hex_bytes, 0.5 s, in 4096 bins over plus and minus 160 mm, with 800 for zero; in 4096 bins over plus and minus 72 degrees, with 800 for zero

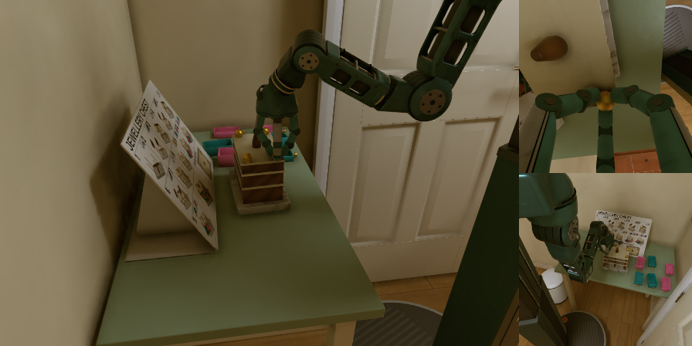R 37 379 775, 1 100 -1, 85 -1 -53, 17, tips 0 -16 152, 14 8 151, -16 9 152. Base. Camera 1331, 0 49 87, 100 1 0

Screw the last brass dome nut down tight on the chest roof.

8028208148067FBD2BFD58007AC82686484483D784850846800800800
